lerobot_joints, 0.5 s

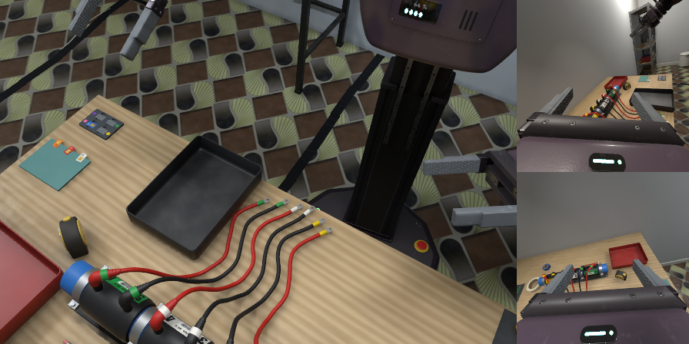R joints 97 117 -67 137 -62 -12 -52, 436 -444 433, 84 -16 -51, -25 -96 -11, 110. L joints 7 66 -14 129 -23 16 -137, 462 76 370, 41 -91 -7, -85 -36 -39, 110. Torso joints 829. Camera 889 -1 875, -56 -24 -79, -39 92 0
{"right_j1.pos": 96.9, "right_j2.pos": 116.7, "right_j3.pos": -66.6, "right_j4.pos": 137.4, "right_j5.pos": -61.9, "right_j6.pos": -11.5, "right_j7.pos": -51.8, "right_grip.pos": 100, "left_j1.pos": 7.0, "left_j2.pos": 65.7, "left_j3.pos": -13.8, "left_j4.pos": 129.4, "left_j5.pos": -22.9, "left_j6.pos": 16.3, "left_j7.pos": -137.3, "left_grip.pos": 100, "t1.pos": 829.0}

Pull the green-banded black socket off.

{"right_j1.pos": 89.0, "right_j2.pos": 98.1, "right_j3.pos": -67.8, "right_j4.pos": 124.5, "right_j5.pos": -63.3, "right_j6.pos": -23.8, "right_j7.pos": -46.5, "right_grip.pos": 100, "left_j1.pos": 6.9, "left_j2.pos": 65.8, "left_j3.pos": -13.7, "left_j4.pos": 129.5, "left_j5.pos": -22.8, "left_j6.pos": 16.3, "left_j7.pos": -137.3, "left_grip.pos": 100, "t1.pos": 829.0}
